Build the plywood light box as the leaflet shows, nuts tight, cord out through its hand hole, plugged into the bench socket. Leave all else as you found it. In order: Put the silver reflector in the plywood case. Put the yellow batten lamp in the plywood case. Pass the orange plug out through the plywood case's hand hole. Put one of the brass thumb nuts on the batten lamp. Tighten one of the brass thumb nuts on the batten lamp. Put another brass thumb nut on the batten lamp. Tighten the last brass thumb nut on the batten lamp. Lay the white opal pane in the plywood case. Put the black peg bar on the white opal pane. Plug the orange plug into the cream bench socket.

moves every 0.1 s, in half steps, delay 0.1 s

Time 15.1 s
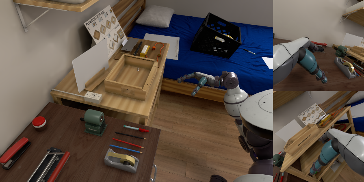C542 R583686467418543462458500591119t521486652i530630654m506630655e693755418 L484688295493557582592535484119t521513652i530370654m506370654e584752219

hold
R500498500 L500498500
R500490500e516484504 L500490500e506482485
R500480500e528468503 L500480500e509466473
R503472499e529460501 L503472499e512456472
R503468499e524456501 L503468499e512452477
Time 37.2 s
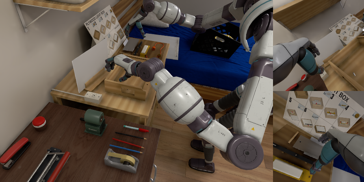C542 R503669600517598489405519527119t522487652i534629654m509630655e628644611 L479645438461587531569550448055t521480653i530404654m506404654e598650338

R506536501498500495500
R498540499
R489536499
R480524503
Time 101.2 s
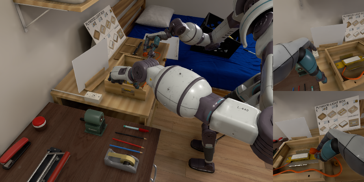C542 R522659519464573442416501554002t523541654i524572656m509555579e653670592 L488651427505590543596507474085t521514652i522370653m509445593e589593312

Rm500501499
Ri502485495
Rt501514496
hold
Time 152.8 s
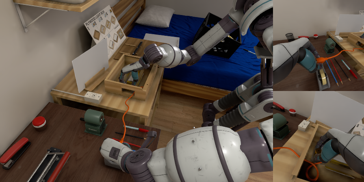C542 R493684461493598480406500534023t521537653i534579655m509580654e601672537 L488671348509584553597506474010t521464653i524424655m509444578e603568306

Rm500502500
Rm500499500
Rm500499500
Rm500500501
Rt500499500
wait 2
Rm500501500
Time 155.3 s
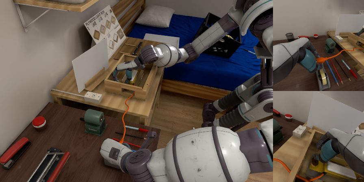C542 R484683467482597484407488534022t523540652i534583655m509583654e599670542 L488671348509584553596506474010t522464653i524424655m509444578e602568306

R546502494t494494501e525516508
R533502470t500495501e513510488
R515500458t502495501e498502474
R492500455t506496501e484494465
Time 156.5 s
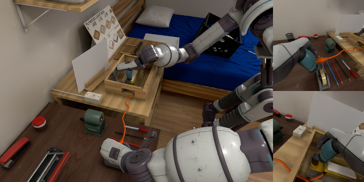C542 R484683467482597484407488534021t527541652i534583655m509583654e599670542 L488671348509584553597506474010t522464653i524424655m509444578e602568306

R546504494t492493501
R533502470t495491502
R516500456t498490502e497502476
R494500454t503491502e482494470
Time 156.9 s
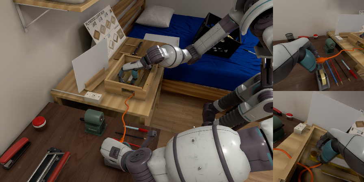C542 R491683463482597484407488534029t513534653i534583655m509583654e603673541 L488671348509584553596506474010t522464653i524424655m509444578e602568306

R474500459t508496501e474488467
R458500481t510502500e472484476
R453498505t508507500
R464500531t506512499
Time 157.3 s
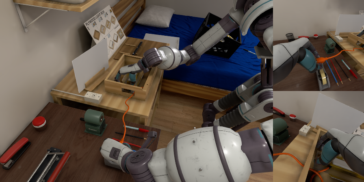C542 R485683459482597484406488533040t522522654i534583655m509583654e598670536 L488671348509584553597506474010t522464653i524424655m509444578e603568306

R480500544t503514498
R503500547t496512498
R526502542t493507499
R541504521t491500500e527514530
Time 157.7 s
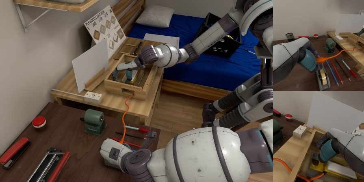C542 R484683467482597484407488534020t528542651i534583655m509583654e600671541 L488671348509584553597506474010t522464653i524424655m509444578e602568306

R545504496t491495501e522514514
R535502471t492491502e512510490
R518502455t496488502e500504473
R493500452t501488502e484496465
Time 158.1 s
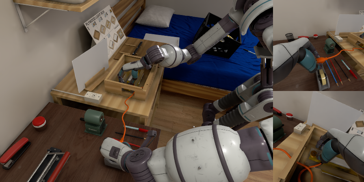C542 R491683464481597484407488534025t512538652i534583655m509583654e603673541 L488671349509584553596506474010t522464653i524424655m509444578e602568306

R474502458t508491502e475490465
R458502481t511499502e472484476
R453500505t510505501
R463500528t507510499
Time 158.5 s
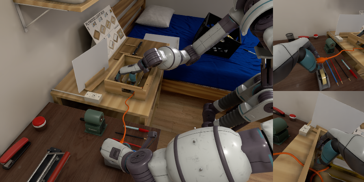C542 R485684458483597484406488533046t519516655i534583655m509583654e598670536 L488671348509584553597506474010t522464653i524424655m509444578e603568306

R478500543t506519498
R500500547t498518497
R524500546t494514498
R542502528t488506499e528514532
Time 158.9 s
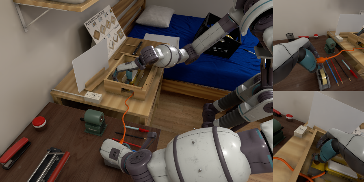C542 R484683466482597484407488534019t532543651i534583655m509583654e600671541 L488671348509584553597506474010t522464653i524424655m509444578e602568306

R548504507t489496501e526514520
R533504492t489489503
R514502491t493485503
Rt496487502
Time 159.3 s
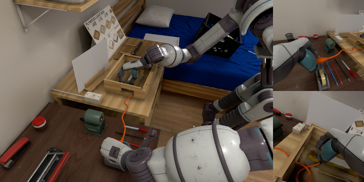C542 R491684467481597484407488534023t518540652i534583655m509583654e604673543 L488671348509584553596506474010t522464653i524424655m509444578e602568306

Rt499490502
Rt501494501
R501500503t504499501 Lt504478494
hold
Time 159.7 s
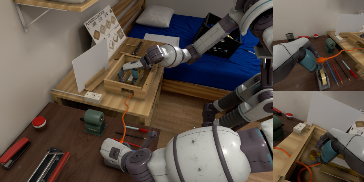C542 R491684467482597484407488533031t518531653i534583655m509583654e603673543 L488671348509584553597506474010t522464653i524424655m509444578e603568306

Rt504501500
hold
Rt502501500
Rt502501500
hold
R498500499t502499500i500502500m500502500
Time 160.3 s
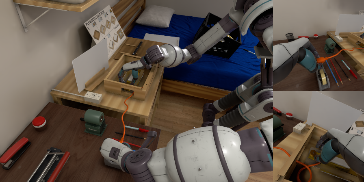C542 R491684467482597484407488533030t521532654i534583655m509583654e603673543 L488671348509584553596506474010t523465653i524425655m509444578e603568306

R493500501t502497500i500503500m500503500
R490502497i500503500m500503500
R491502482t502498499
R491502466t502500499
R484502456t505501500
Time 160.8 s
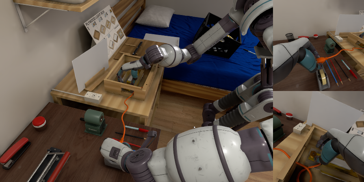C542 R489684465482597484406488533038t517527653i534586655m509586654e602672541 L488671348509584553596506474010t523465653i524425655m509444578e602568306

R483502458t508504500
R505498473t509509500e496498487
R529496497t505510499
R533496528t501505500
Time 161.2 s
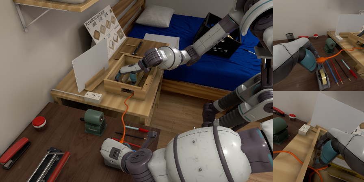C542 R489684458482597484406488533037t524529653i534586655m509586654e601672538 L488671348509584553597506474010t523465653i524425655m509444578e603568306

R518498548t498501500
R492502541t496499501
R475506519
R477504488e482490491
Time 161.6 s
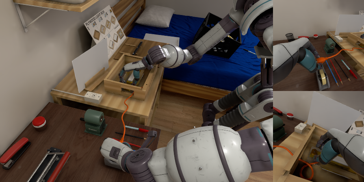C542 R491683466481597484407488533035t522530653i534586655m509586654e603673542 L488671348509584553597506474010t523465653i524425655m509444578e603568306

R487502469e481492479 Lt501477493
R484504460t504504499
R483504462t509505500
R504498475t511509499
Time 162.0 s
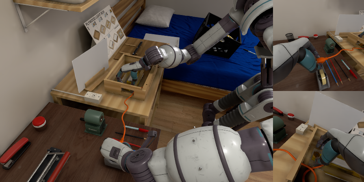C542 R488684461482597484406488533044t515522654i534586655m509586654e600671537 L488671348509584553596506474010t522465653i524425655m509444578e603568306

R528496494t507512499
R532498525t503506499
R518498548t498500500e517506540
R493502544t497497500e503496533
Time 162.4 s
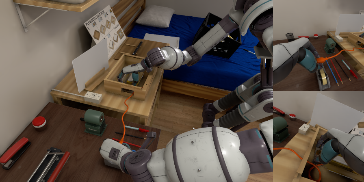C542 R492683462482597484407488534033t525533653i534586655m509586654e604673541 L488671348509584553597506474010t522465653i524425655m509444578e602568306

R476506521e490492511
R477504488e486492488
R487504469
R485502459
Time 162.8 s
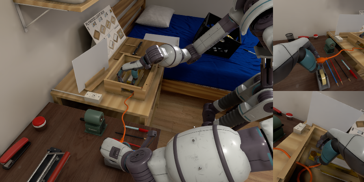C542 R489684465482597484406488533039t516527653i534586655m509586654e602672541 L488671348509584553596506474010t522465653i524425655m509444578e602568306

R483502460t508505501
R504500475t508509500
R527496496t506511500
R533498528t501505500e521510529
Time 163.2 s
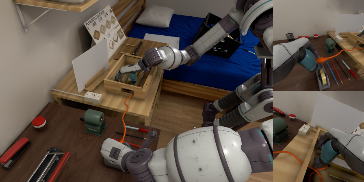C542 R489684458482597484406488533036t523529653i534586655m509586654e601673537 L488671348509584553597505474010t522465653i524425655m509444578e602568306

R518498548t499500500e517504542
R494504542t497497500
R477506519
R476504490
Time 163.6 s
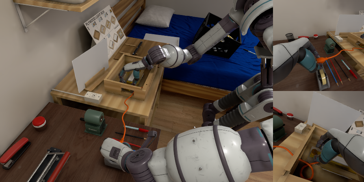C542 R491684466481597484407488533035t522530653i534586655m509586654e603673543 L488671348509584553597506474010t522465653i524425655m509444578e603568306

R486502470
R484504460t504504500
R482504461t509505500
R502502479t509509500e497500489
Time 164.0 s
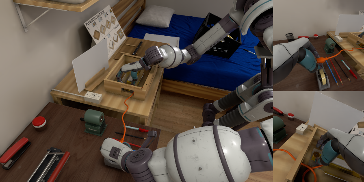C542 R488684461482597484406489533044t516522654i534586655m509586654e600672537 L488671348509584553596506474010t522465653i524425655m509444578e603568306

R526498498t507511499
R526498507t503508499
Rt500502500
Rt497498500
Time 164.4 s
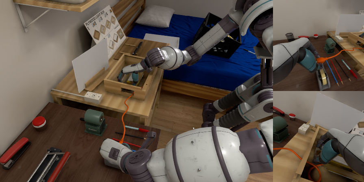C542 R492683460482597484407488534032t525533653i534586655m509586654e602673538 L488671348509584553596506474010t522465653i524425655m509444578e602568306

hold
Rt498497500
hold
hold
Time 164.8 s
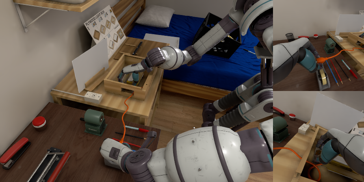C542 R491684460482597484407488533035t522531653i534586655m509586654e602673538 L488671348509584553597506474010t522465653i524425655m509444578e603568306

hold
hold
hold
hold
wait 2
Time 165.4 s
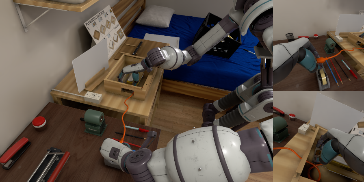C542 R492683460482597484407488533036t522530653i534586655m509586654e602673538 L488671348509584553597506474010t522465653i524425655m509444578e603568306

R493502528
R484504548
R485502526
R488502489t498505499
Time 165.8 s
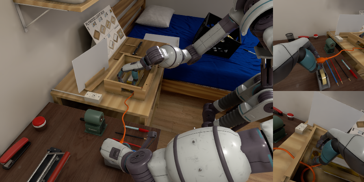C542 R490684465482597484406488533041t521524654i534586655m509586654e603673542 L488671348509584553597506474010t522465653i524425655m509444578e603568306

R484502465t500507499e480492474
R482502461t504508500e478490473
R500498473t506511500
R526496493t505513499
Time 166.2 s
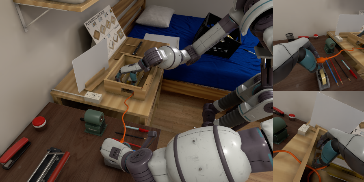C542 R488683458482597484406488533038t521527654i534586655m509586654e600672537 L488671348509584553597506474010t522465653i524425655m509444578e603568306

R534498526t503509499
R520496549t500500499
R495502545t499496500
R475506523e490490515
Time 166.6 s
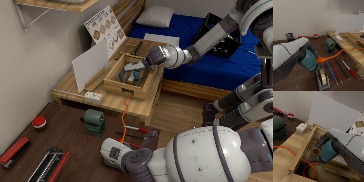C542 R493683465481597484407487534032t523534653i534586655m509586654e604674541 L488671348509584553596506474010t522465653i524425655m509444578e602568306

R475504492
R486502470t500499500
R487502460
R483502460t508504501
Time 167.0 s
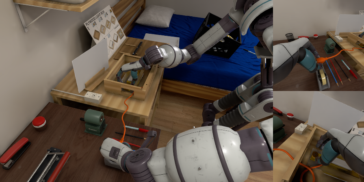C542 R489683462482597484406488533043t515523653i534586655m509586654e601672539 L488671348509584553596506474010t522465653i524425655m509444578e602568306

R500500473t509508500
R525496490t508512500e513506502
R533498524t503506500e521510529
R521498547t499501500e520506540
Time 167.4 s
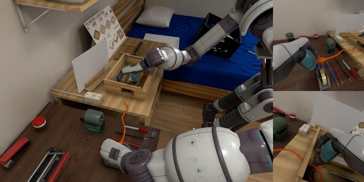C542 R492683460482597484407488533034t524532653i534586655m509586654e602673539 L488671348509584553597506474010t522465653i524425655m509444578e602568306

R498504544t497498500
R477504524
R477506493
R486502470
